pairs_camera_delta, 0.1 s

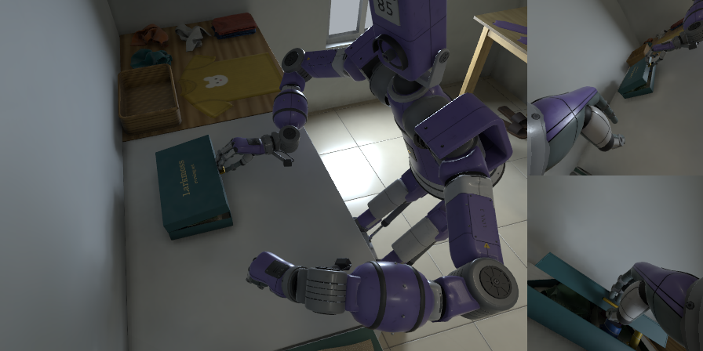R -122 -27 1250, -72 61 33, -64 -40 -66, 18, tips 15 30 125, 23 63 125, 6 64 125, -10 40 66. L 6 230 864, -15 55 82, 76 60 -26, 13, tips 15 -27 124, 15 -67 126, 6 -44 74, -10 -40 66. Base. Camera 971, -5 -69 -72

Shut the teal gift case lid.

R: position x=+0 y=+2 z=+2 rotation rx=+0.0 ry=+0.0 rz=+0.1 grip=+2 thumb thumb_x=+0 thumb_y=+0 thumb_z=+0 index index_x=+1 index_y=+3 index_z=+1 middle middle_x=+0 middle_y=+0 middle_z=+0 ring ring_x=+0 ring_y=+1 ring_z=-1 | L: position x=+0 y=+0 z=+0 grip=+1 thumb thumb_x=+0 thumb_y=+0 thumb_z=-1 index index_x=+0 index_y=-1 index_z=+0 middle middle_x=+0 middle_y=+0 middle_z=-1 ring ring_x=+0 ring_y=+1 ring_z=+0
